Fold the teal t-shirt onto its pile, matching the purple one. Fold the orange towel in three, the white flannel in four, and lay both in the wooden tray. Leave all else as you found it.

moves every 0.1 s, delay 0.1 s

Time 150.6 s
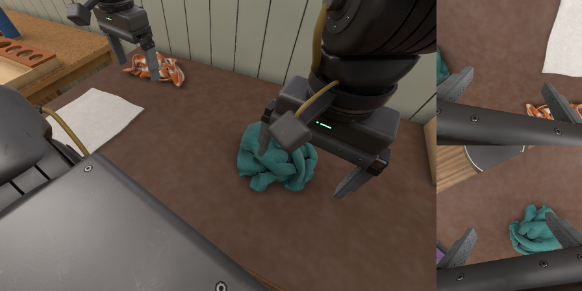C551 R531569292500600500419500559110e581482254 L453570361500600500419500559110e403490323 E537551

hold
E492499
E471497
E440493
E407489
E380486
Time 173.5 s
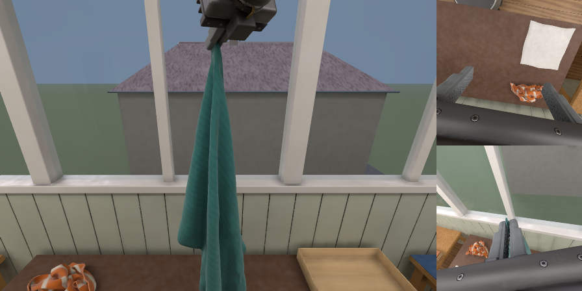C520 R497491365461543582590500543004e575486286 L384582304507600503401507511110e364504240 E500520

L496504502505514493500
L497505502507516492500e487515488
L497506503508518492500e487516487
L496507503509520492500e486519487
L497508504511522492500e485523487
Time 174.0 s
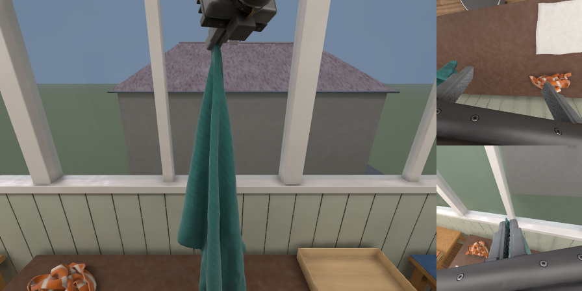C520 R497491365461543582590500543004e575486286 L382584305522597510410516541110e358512234 E500520

L498509506513524491500e484525487
L499510507515525491500e484527489
L499511509517526492500e484530490
L501511510520527493500e485532492
L503512512522528493500
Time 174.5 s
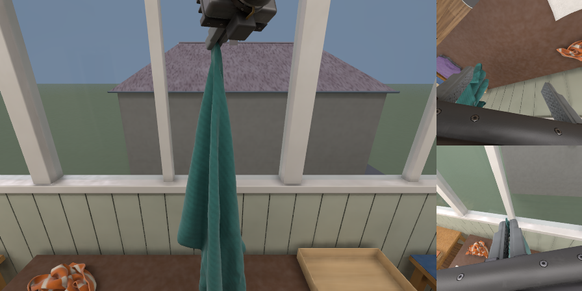C520 R497491365461543582590500543004e575486286 L382590309544587522441510580110e350526229 E500520

L505512513524528494500
L507513515526529495500
L509512517528529496500e489537504
L511513519530529496500e489540507
L514512520532528497500e491540509
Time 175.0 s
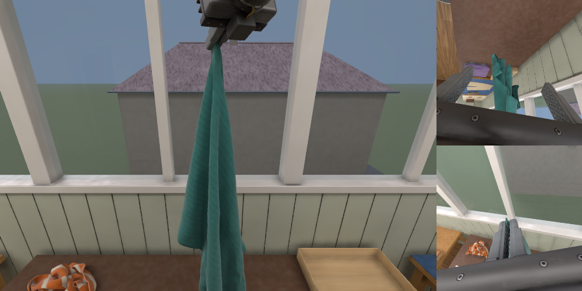C520 R497491365461543582590500543004e575486286 L385595316563572530483475595110e345541229 E500520

L516512521534527499500e494537512
L519510522535526500500e496534515
L522509523536526500500e497533520
L524508523537525501500e499531521
R501499500500500501500 L526507524538523501500e501529522
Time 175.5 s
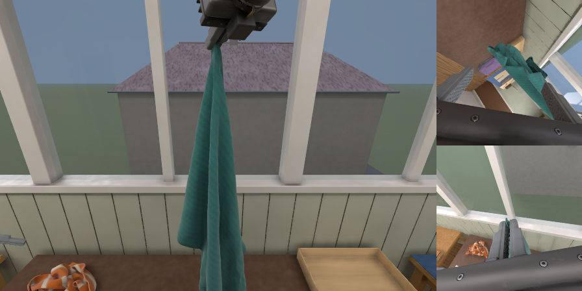C520 R497491365461542582590500543004e575486286 L395601329581549533525421556110e342563238 E500520

L527507523538521502500e501526524
L529504523538520502500e503523527
L530503522538519503500e505519528
L531502521538518503500e506518530
L531501520537517503500e508515530
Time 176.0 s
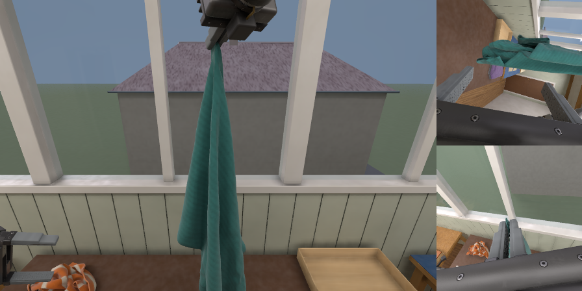C520 R497491365461542582590500543004e575486286 L410604341591531529537409483110e344575252 E500520

L531500519535516503500e510512529
L530499518535514503500e509508529
L530498516533513503500e510506527
L528498513531512503500e510504525
L528497512530511503500e510503524
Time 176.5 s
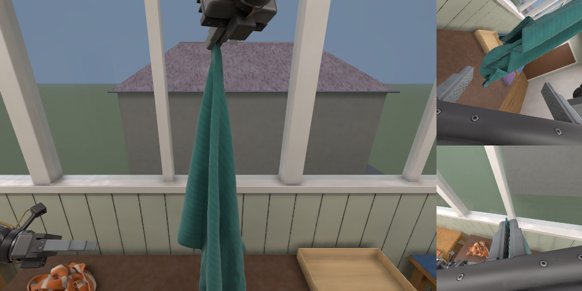C520 R497491365461542582590500543004e575486286 L425604349595522520529439426110e349579267 E500520

L525497511528510502500e510501522
L523497509525509502500e509499521
L521497508523508502500
L519497507521507502500
L517497506518506501500
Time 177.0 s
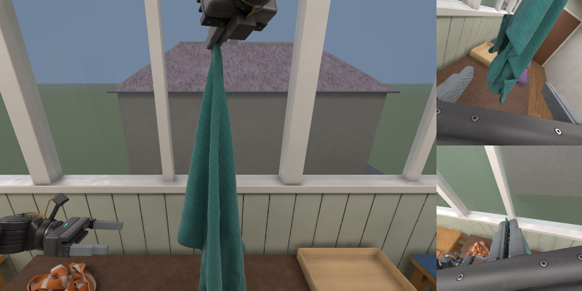C520 R497490365461542582590500543004e575486286 L436602354597518514518475405110e353579276 E500520

L514497504515506501500
L511498503512505501500
L508498503509503501500
L506499502506502501500e503496503
L503499501504501500500e501496502
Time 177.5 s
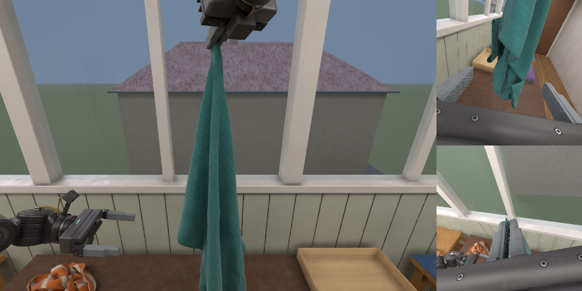C520 R497490365461542582590500543004e575486286 L442601356598518510510499401110e356578283 E500520

hold
hold
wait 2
E500502
E500518
E500545
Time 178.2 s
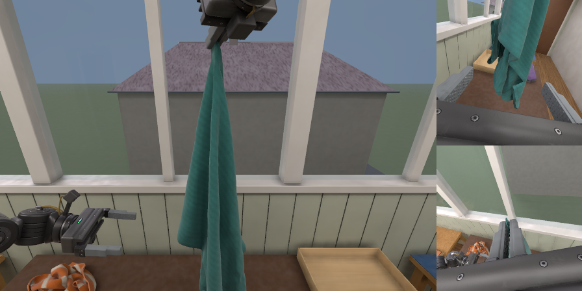C521 R497490365461542582590500543004e575486286 L442601357598517510510500400110e356578283 E500520

E500569
E500574
E500556
hold
hold
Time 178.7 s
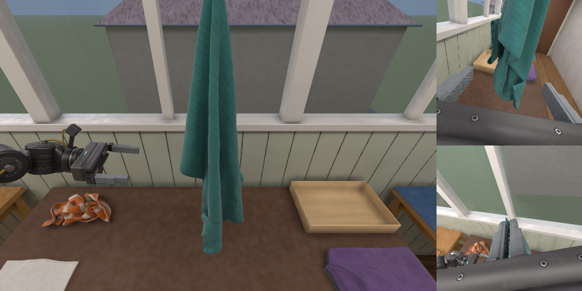C538 R497484366461542582590500544004e575480287 L442595357598517510510500401110e356572283 E500537

hold
hold
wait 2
R500500498500497500500
R500501497500494500500
R500501497500490500500
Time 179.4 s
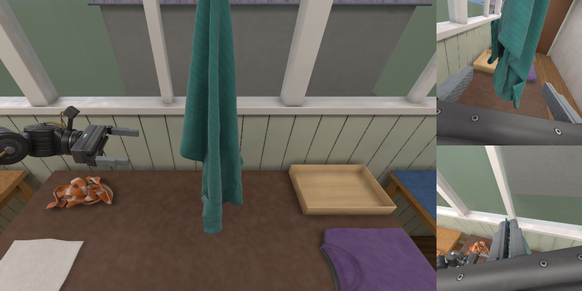C540 R497483366458542581589500546004e577480288 L442594357598517510510500401110e356571284 E500540

R499501497500487500500
R499501497500485501500
R499501496500485501500
R499502496500485500500
R498502495500485500500
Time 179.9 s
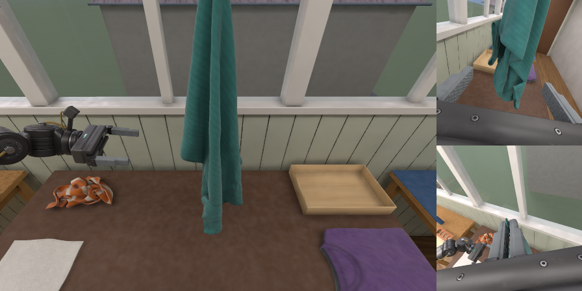C540 R496484364443542570578500563004e585484291 L442594357598517510510500401110e356571283 E500540

R498501495500485500500
R499501495500486500500
R499501495500486500500
R499501495500485501500
R499501495500485501500
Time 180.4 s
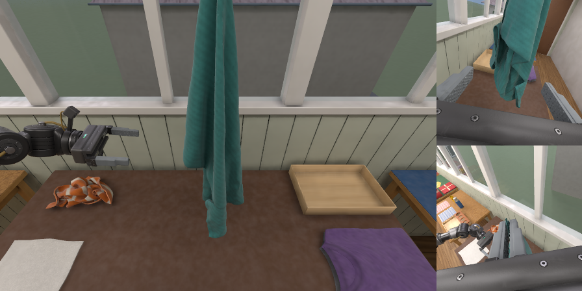C540 R495485362426542552557500582004e592490297 L442594357598517510510500401110e356571283 E500540

R500502495500485500500
R500502495500485500500
R500501495500485500500
R499501494500486500500
R499502494500486500500
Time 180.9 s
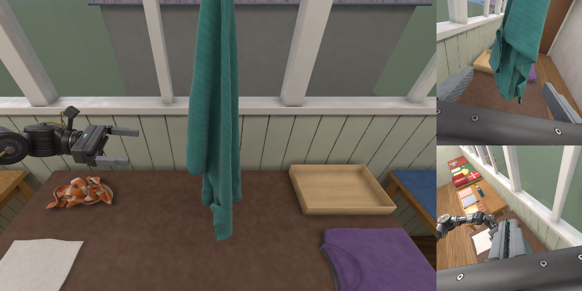C540 R495486360415542531534500594004e593494301 L442594357598517510510500401110e356571283 E500540

R500502494500485500500
R501501495500485500500
R501501495500485500500
R500501494500486500500
R500502494500486500500
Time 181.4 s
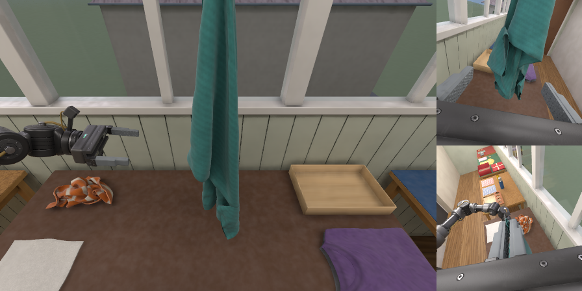C540 R495487357410542509509500600004e589496303 L442594357598517510510500401110e356571283 E500540

R501502494500486500500
R501501494500485500500
R501502494500485500500
R501502495500487500500
R501501496500489500500
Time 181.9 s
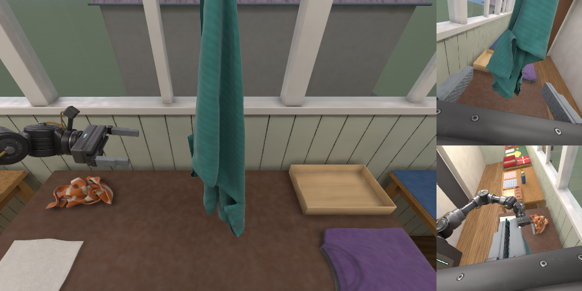C540 R495488354410542486484499599004e582496306 L442594357598517510510500401110e356571283 E500540

R501501496499491500500
R501501497500493500500
R501500498
hold
hold
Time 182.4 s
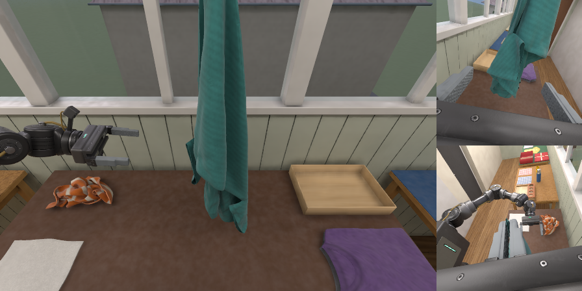C540 R496488353413542476473500596004e578497307 L442594357598517510510500401110e356571283 E500540

hold
hold
hold
hold
hold
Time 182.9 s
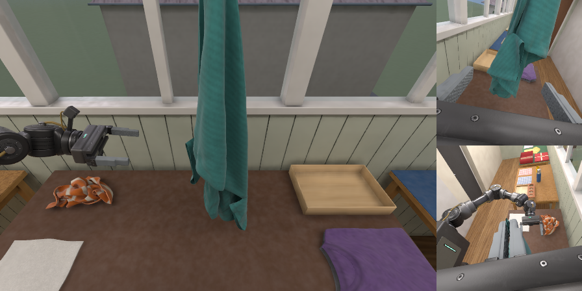C540 R496488353413542476473500596004e578497307 L442594357598517510510500401110e356571283 E500540

hold
hold
hold
hold
hold
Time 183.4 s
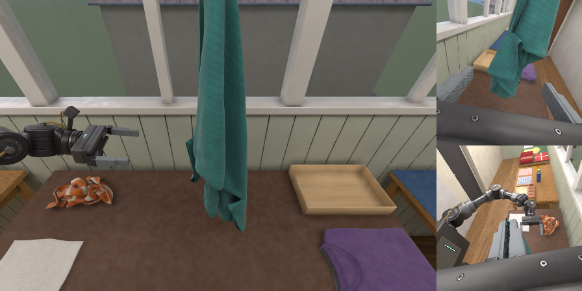C540 R496488353413542476473500596004e578497307 L442594357598517510510500401110e356571283 E500540

hold
hold
hold
hold
hold
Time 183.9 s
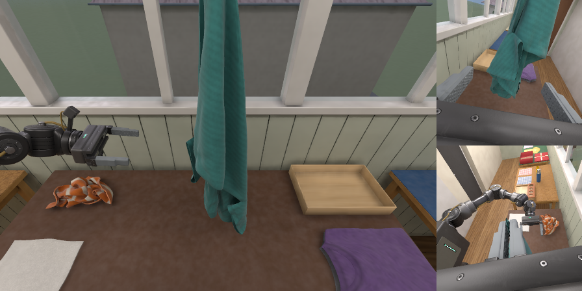C540 R496488353413542476473500596004e578497307 L442594357598517510510500401110e356571283 E500540

hold
R501500499503498500500 L501502499500501500500
R501501498506497500500 L501504499500502501500
R501501498510496500500 L501507500500503501500
R501502497512495500500 L501508500500503501496
R502502497514495500500 L501510499500503501500
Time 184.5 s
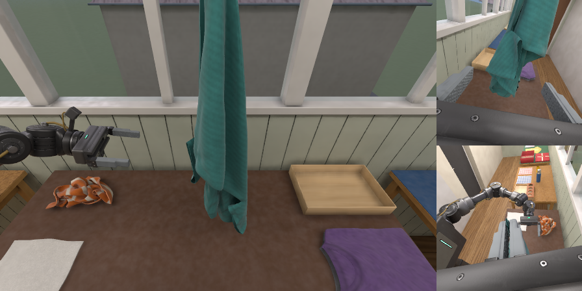C540 R496489353414544477469490595004e579496306 L442596357598518507507500400110e358571285 E500540

R502502497514495500500 L501510499500503501494
R502501497514495500500 L502510499500504501500
R501502497514495499500 L502510500500504501500
R501502498514495500500 L501510500500504501500
R502502498514495500500 L501510500500503501497
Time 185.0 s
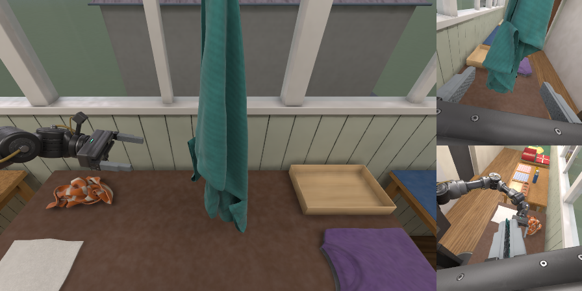C540 R496490351416550481461468586004e581493303 L443601357598519501501500400104e360571289 E500540

R502502498514495500500 L501509499500503501500
R502502497514495500500 L501509499500503501500
R501502497514495500500 L501510499500504501500
R502501497514495500500 L501510500500504501497
R501502498514495500500 L501510500500504501500
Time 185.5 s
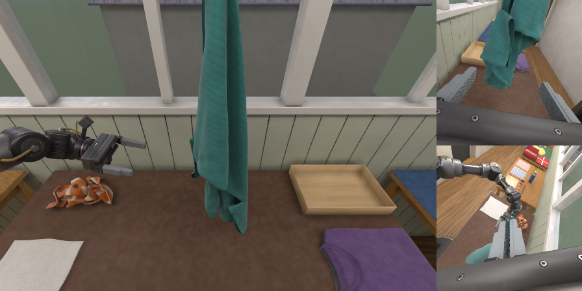C540 R497491350417554486454448572004e585491300 L443606357598521495494500400098e363571293 E500540

R501502498514495500500 L501510500501503501500
R501502498514495499500 L502510500501503501500
R502501498514495499500 L501509500500504501497
R502501497514495500500 L501509499500504502500
R502501498514495500500 L501509499500504502500
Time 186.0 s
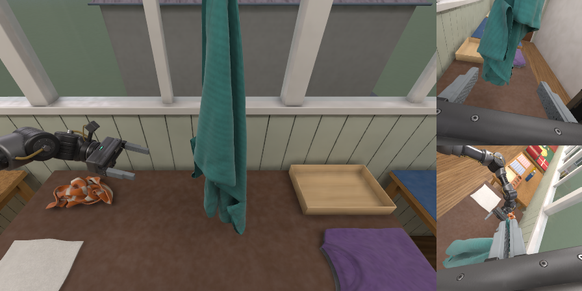C540 R498493350418557492448433553004e588489296 L444611357597522488488500401095e367570298 E500540

R502502498513495500500 L501510500500503501500
R501501498514494500500 L501510500500503501496
R501501498514494500500 L501510500500503501500
R501501498514495500500 L501509499500504501500
R501501498514495500500 L501510499500504501500
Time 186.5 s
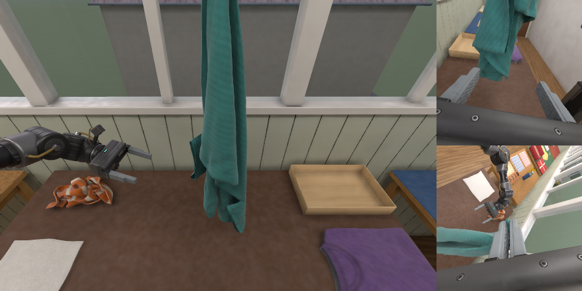C540 R498494349418558498444422530004e591486293 L444616357595524483482500402091e371570302 E500540

R502501497514495500500 L501510499500504501500
R502501498512496500500 L501509500500503501500
R501501498511496500500 L501508500500503501497
R500501498509497500500 L501506500
R500500499506498500500 L500504500
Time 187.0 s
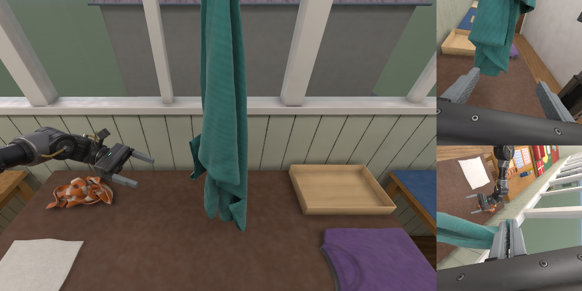C540 R499494348418557505443418508004e593484289 L444621357594526477476500403088e375570306 E500540

R500499499503499500500
R500499499 L500500499500501500500
hold
hold
hold
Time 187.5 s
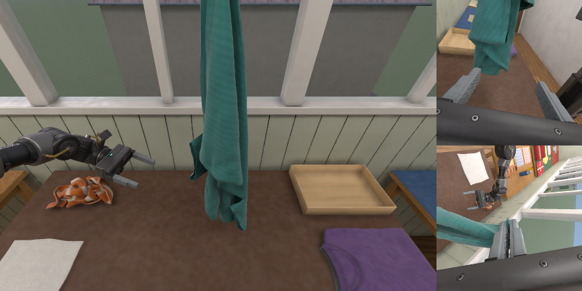C540 R499494348418557506443418504004e593484288 L444622357594526476475500403088e376570306 E500540

hold
hold
hold
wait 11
R502502498501498497500 L501501499
R503504495501497494500 L502502498
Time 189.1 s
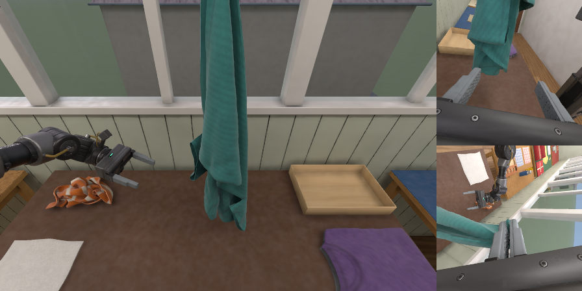C540 R499495348419558505442419504004e593484288 L444622357594526476475500403088e376570306 E500540

R505506493501496491500 L503504497500501499500
R505508491501495489500 L504505496
R506509490502494487500 L505505495500502499500
R507509490502495487500 L504505495500502498500
R507509490501495487500 L504505496
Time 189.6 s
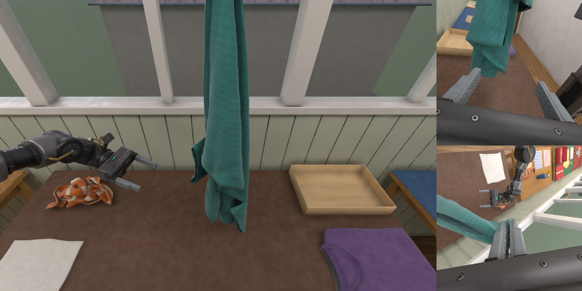C540 R502499344431572501428431497004e587480285 L446624355593524474473500404088e377572307 E500540

R507509490501495487500 L504505496499501499500
R507509491501494487500 L504504496499501499500
R507508491502494487500 L504506496499501498500
R507508491501495487500 L504506496500501498500
R507508490501495487500 L504505496500502499500
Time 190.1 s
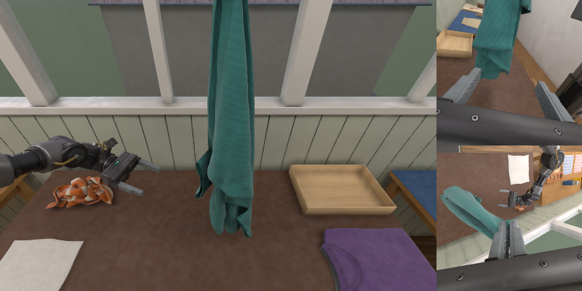C540 R505503339449586497415449488004e578475280 L448627353594521472471500404088e378575307 E500540

R507508490501494487500 L504504496500502499500
R508508490502494487500 L505505496
R508508491502495487500 L505505495500501499500
R507507491501495487500 L504505495499501498500
R506507492501495488500 L504505496499502498500
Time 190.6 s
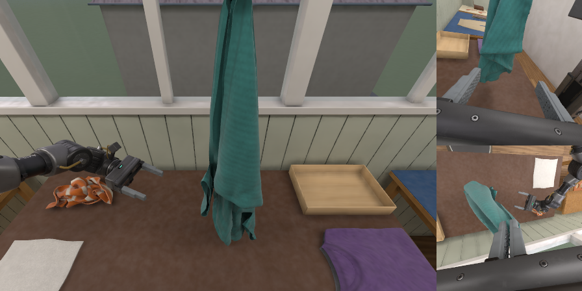C540 R509507335467594495408467479004e571472275 L450629352593520469469500405088e379577307 E500540

R505506493501496490500 L503504497
R505505495501497492500 L503503498
R505503496500498494500
hold
R501500499500499499500 L501500499
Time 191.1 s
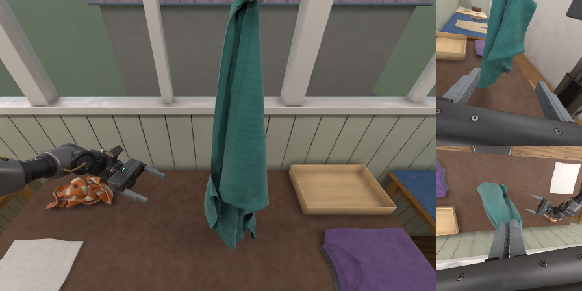C540 R511510332481598495405481474004e563470271 L452631351593518468467500405088e380579308 E500540

hold
hold
R500499500
hold
hold
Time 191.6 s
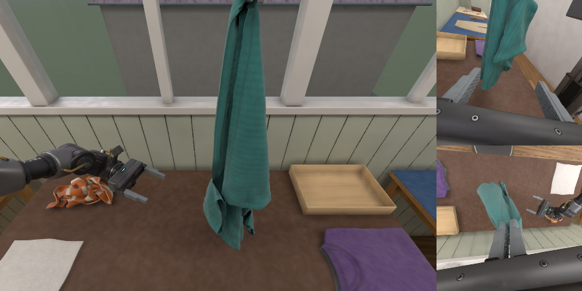C540 R511510332482598494406481473004e563470271 L452631350593518468467500405088e380579308 E500540

hold
hold
hold
hold
hold
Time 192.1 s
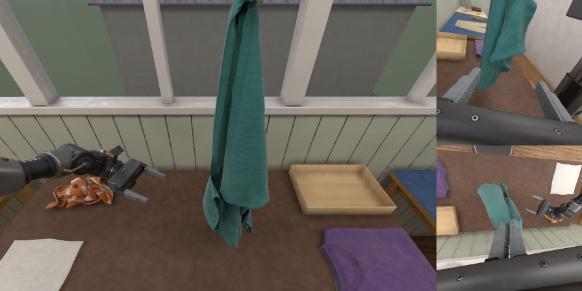C540 R511510332482598494406481473004e563470271 L452631350593518468467500405088e380579308 E500540

hold
hold
hold
hold
hold
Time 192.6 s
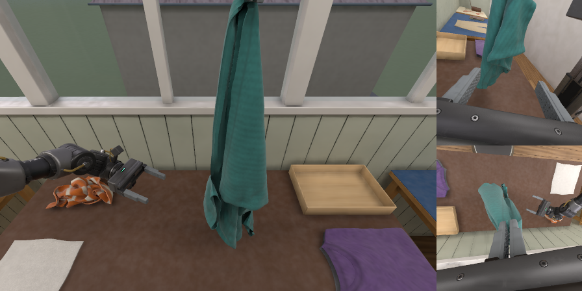C540 R511510332482598494406481473004e563470271 L452631350593518468467500405088e380579308 E500540

hold
hold
hold
hold
hold
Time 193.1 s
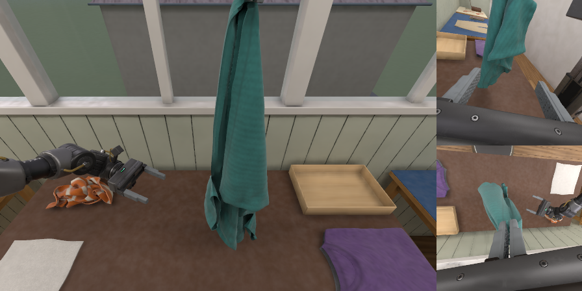C540 R511510332482598494406481473004e563470271 L452631350593518468467500405088e380579308 E500540

hold
hold
hold
hold
hold
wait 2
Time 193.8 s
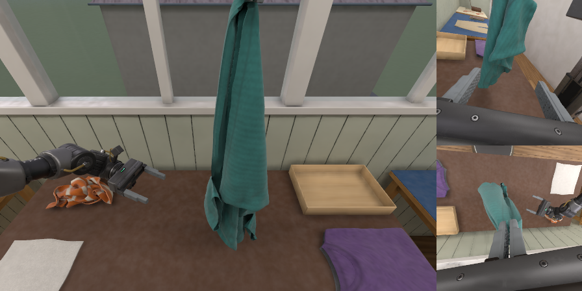C540 R511510332482598494406481473004e563470271 L452631350593518468467500405088e380579308 E500540

hold
hold
hold
hold
hold
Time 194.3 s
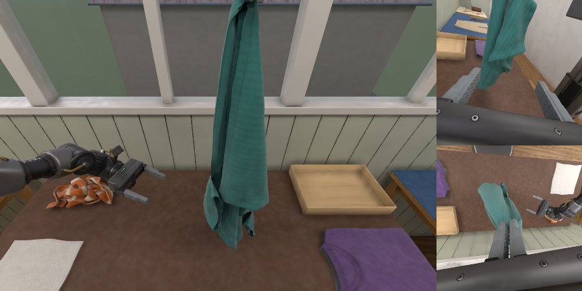C540 R511510332482598494406481473004e563470271 L452631350593518468467500405088e380579308 E500540

hold
hold
hold
hold
hold
R499500496 L501501502500503500500
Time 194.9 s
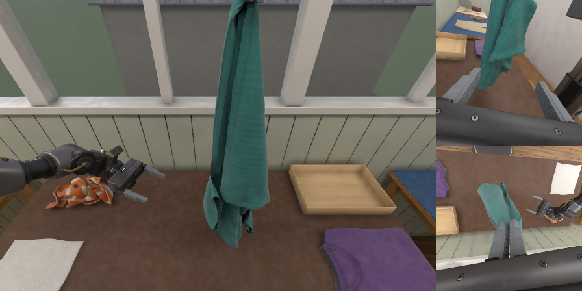C540 R511510332482598494406481473004e563470271 L452631350593518468467500405088e380579308 E500540

R497500493501498499500 L502502504501506501500
R495499489501497499500 L505503505501510502500
R494499488500496499500 L507504505502512503500
R493499487500496499500 L508505503502513503500
R492500487500495499500 L509505501502513503494
